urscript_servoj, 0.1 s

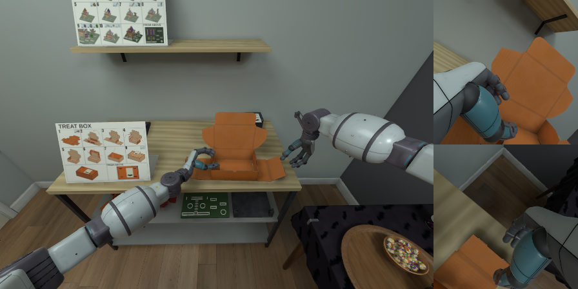R joints 77 53 -79 80 77 -81 109, 725 -374 91, -8 58 -81, 11 -80 -59, 60, tips 21 18 153, 30 98 154, 6 98 155. L joints 39 35 -54 91 -45 -8 159, 743 9 88, 31 -90 -30, -94 -25 -21, 50, tips 22 -23 153, 30 -93 155, 6 -93 155. Torso joints 557. Base. Camera 125 -1 707, 76 -1 -65, -1 -100 0
servoj([1.3447, 0.9324, -1.3772, 1.3999, 1.3437, -1.4159, 1.9039]) # right
rq_move(126) # right
set_thumb([0.021, 0.018, 0.153]) # right
set_index([0.030, 0.098, 0.154]) # right
set_middle([0.006, 0.098, 0.155]) # right
servoj([0.6772, 0.6140, -0.9463, 1.5868, -0.7780, -0.1317, 2.7750]) # left
rq_move(147) # left
set_thumb([0.022, -0.023, 0.153]) # left
set_index([0.030, -0.093, 0.155]) # left
set_middle([0.006, -0.093, 0.155]) # left
set_torso([0.557])
set_base([0.000, 0.000, 0.0000])

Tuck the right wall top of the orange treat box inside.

servoj([1.3487, 0.9289, -1.3758, 1.3941, 1.3441, -1.4179, 1.9009]) # right
rq_move(125) # right
set_middle([0.006, 0.098, 0.154]) # right
servoj([0.6753, 0.6094, -0.9500, 1.5753, -0.7813, -0.1327, 2.7709]) # left
rq_move(129) # left
set_thumb([0.008, -0.015, 0.152]) # left
set_middle([0.005, -0.095, 0.155]) # left
set_torso([0.556])
set_base([0.000, 0.000, -0.0001])
